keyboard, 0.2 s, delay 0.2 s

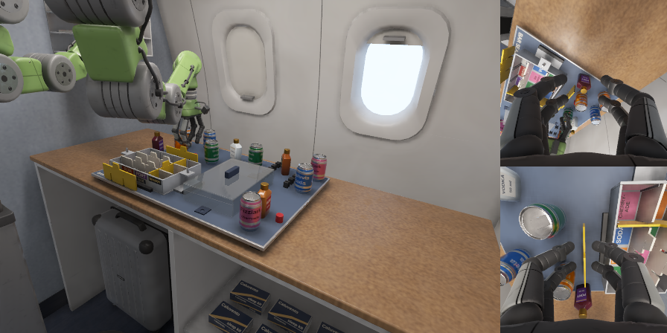R -200 318 993, 0 100 0, -53 0 -85, 25, tips 18 -21 146, 18 20 146, -18 20 146, -18 -20 147. L -437 214 1082, 18 98 1, -4 0 100, 49, tips 18 33 146, 18 -33 146, -18 -33 146, -18 33 146. Base. Camera 435, 2 38 93, 100 -5 0

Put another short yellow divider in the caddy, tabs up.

R> d1 f7 x5 thumb 0 3 0 index 0 -4 0 middle 0 -4 0 ring 0 5 0
